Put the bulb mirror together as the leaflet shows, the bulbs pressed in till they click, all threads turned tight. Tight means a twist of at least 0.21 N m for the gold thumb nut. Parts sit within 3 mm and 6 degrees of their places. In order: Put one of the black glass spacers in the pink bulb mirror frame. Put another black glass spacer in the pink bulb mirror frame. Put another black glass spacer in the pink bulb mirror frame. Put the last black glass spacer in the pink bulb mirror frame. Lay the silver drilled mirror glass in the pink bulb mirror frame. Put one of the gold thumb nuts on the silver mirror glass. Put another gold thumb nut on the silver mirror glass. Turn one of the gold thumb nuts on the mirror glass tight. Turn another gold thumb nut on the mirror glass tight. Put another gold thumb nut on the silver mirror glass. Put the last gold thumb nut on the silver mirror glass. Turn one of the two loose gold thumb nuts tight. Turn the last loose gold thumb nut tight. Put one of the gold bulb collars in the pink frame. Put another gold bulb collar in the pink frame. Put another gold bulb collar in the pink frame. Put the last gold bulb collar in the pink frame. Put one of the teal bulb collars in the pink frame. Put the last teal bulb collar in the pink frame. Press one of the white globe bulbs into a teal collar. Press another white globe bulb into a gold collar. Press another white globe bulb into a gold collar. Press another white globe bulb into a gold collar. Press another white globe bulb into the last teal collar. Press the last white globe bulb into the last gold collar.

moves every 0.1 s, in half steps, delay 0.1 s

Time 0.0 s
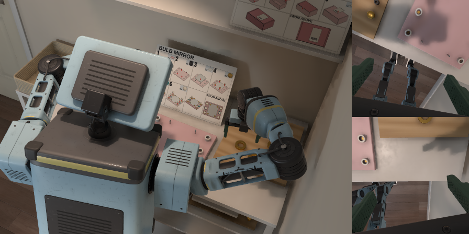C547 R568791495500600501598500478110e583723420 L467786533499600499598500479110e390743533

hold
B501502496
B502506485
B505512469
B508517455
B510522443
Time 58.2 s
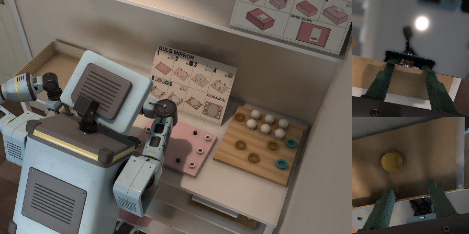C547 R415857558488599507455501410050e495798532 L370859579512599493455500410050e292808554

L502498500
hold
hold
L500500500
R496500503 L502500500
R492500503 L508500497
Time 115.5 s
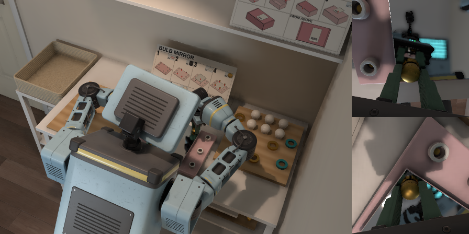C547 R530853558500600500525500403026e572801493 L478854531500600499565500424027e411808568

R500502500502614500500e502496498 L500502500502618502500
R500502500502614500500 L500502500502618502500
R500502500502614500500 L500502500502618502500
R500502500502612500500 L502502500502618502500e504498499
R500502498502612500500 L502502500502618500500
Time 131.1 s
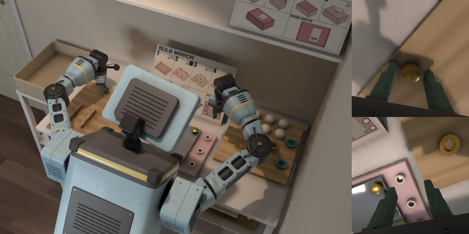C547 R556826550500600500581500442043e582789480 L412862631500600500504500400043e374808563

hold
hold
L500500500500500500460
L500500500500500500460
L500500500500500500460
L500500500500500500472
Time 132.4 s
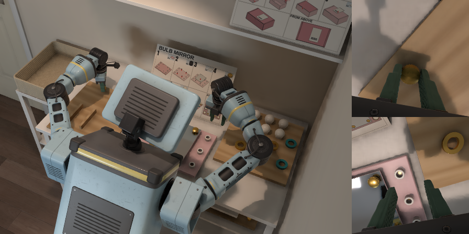C547 R551827547501600501588500452043e583790479 L412857631500600500506500400027e374806563

R414524439498430500500 L572454450500434498500
R409524437498428500500e499506506 L589478441498430498500e515490505
R407526436498426500500e496506513 L598494435498428500500e523494506
R407526436498424502500e489510518 L600498435500424500500e530498509
R412528439498426502500e484512525 L604498432500422498500e536500510
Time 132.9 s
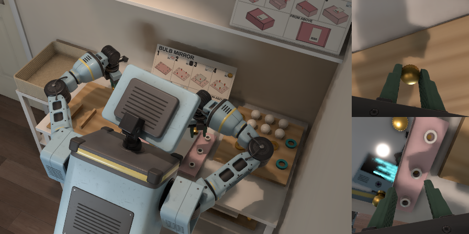C547 R528834530501600500599499515043e583793479 L432847617500600500560500420027e377802564

R421528443498434500500 L605498430498422498500e545500510
R437528457498450500500 L607496430500420498500e557498512
R458530473498466502500 L605498430500420498500e563498511
R479522486500480502500 L607496430500420498500e569496508
L607498430498420498500e574498505
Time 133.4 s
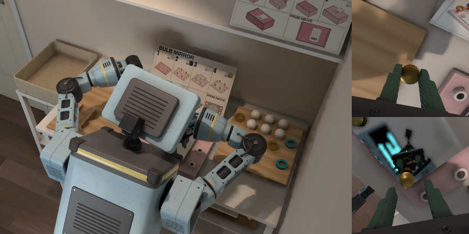C547 R509841518501600500577499564043e578796486 L460846598500600501598500481027e390802567

L607496430500418498500e582496501
R500500500 L603498430500420498500e585494497
L596500436500426498500
L585502444500434498500
L567510455500448498500
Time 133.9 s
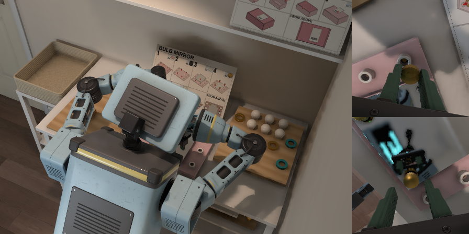C547 R509842517500600500575499566043e578797486 L488846579500600500586500552027e413800567

L545518469500466498500
L525518483500482500500
L509508494500492500500
hold
hold
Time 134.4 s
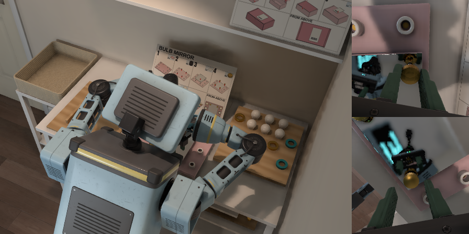C547 R509843517500600500575499566043e578797486 L500849572500600500567500574027e423802565

R502520500 L500510498
R504542499498500500500 L502520498
R502548500 L502520500
R502542500 L500514500
R500524500 L500510500
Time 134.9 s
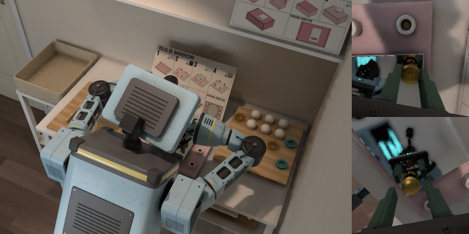C547 R509850517500600499575500566043e579801486 L500852572500600500567500574027e423804565

R500508500 L500508500
L500508500
L500508500
hold
hold
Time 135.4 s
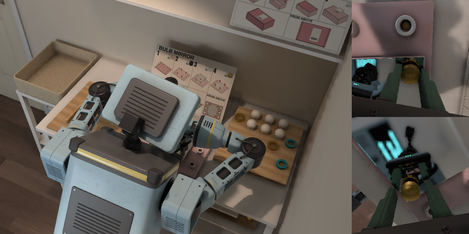C547 R509853517500600500575500566043e579803486 L500854572500600500567500574027e423805565

R500500500500500500460
R500500500500500500460
R500500500500500500464
hold
R500500500500524500500 L500504500500526500500e496494501
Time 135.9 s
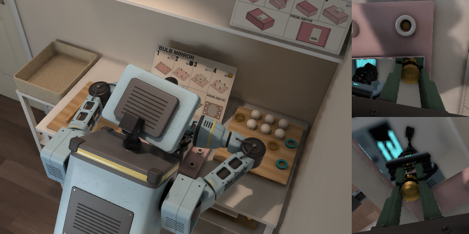C547 R509853517500600500575500566027e579803486 L500854572500600500567500574027e423805565

R500500500500570500500 L500504500500568500500
R500500500502602500500e504492497 L500504500500598500500
R500500500502612500500 L500504498502608500500
R500500500502612500500 L500504498502610502500
R500500500500612500500e498492500 L500504498500612502500e502498500
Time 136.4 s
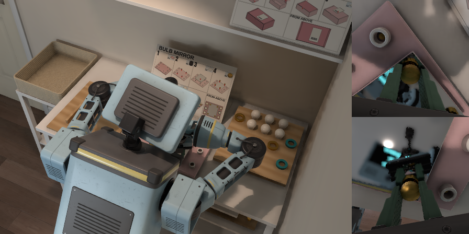C547 R509853517500600500600500496027e579802486 L500854572500600500599500511027e422805565

R500500500500612500500 L500504498500612502500
R500500500502614498500 L500504498500610502500
R500500500502614498500e498488500 L500502498500610502500e500498500
R498500500500612500500 L500502498500610502500
R498500500500612500500 L498502498500610502500
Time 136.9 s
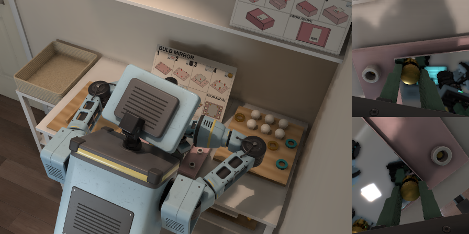C547 R509853517500600500545500411027e579800485 L500854572501600500560499420027e422805566

R498500500502612500500e498490500 L498502498503610504500
R498500500502612500500 L498502500503610504500
R498500500502614500500 L498502500502610502500e500496500
R498500500502614500500 L498502500502608502500
R498500502502612500500e502486498 L498502500502608502500
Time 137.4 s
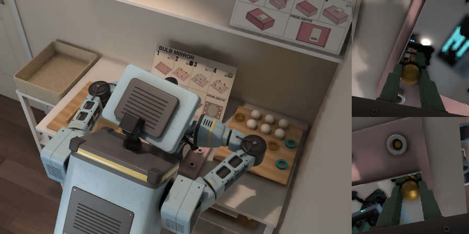C547 R509853517500600499444499417027e579798485 L500854572501600500463500407027e422805565

R498500502502612498500 L498502500502608502500
R500500502502612498500 L498502500502610502500e500496500
R500500502502614498500 L500502500502610500500
R500500502502614498500 L500502500500608500500
R500500502502612498500e496486499 L500502500500608502500e502498500
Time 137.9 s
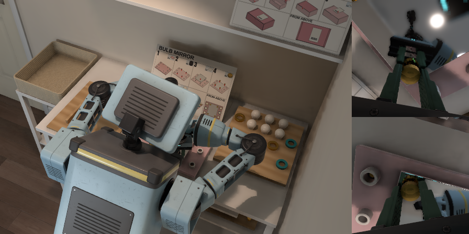C547 R509853516499600499400500508027e579796485 L500854572500600500401500483027e422804565

R500500502502612498500 L500502500502608502500
R500500502502614498500 L500502500500608500500
R500498502502612498500e496486501 L500502500500608502500e502498500
R500498502502612498500 L500502500500610502500
R502498502500612498500 L500502500500610502500
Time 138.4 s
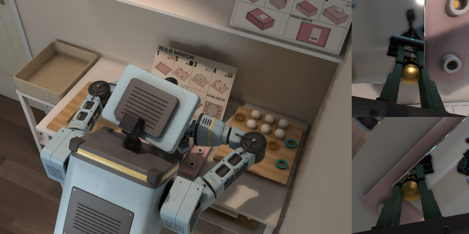C547 R509853517500600500457500590027e579793485 L500854572500600500433500575027e422804565

R502498502500588498500e496486501 L500502500500584502500
R502498502500544498500 L500502500500542500500
hold
hold
R502498500500500500511 L500502500500498500511
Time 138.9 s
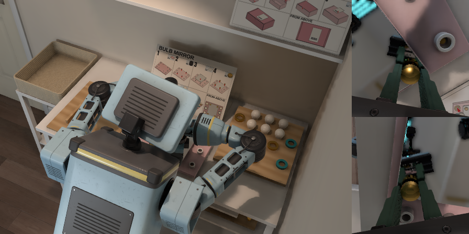C547 R509853517500600500507500600027e578791485 L500854572500600500477500597027e422805565

hold
hold
hold
R500500500500492500500 L500498500502492500500
R500500500500452500500 L500498500500452500500
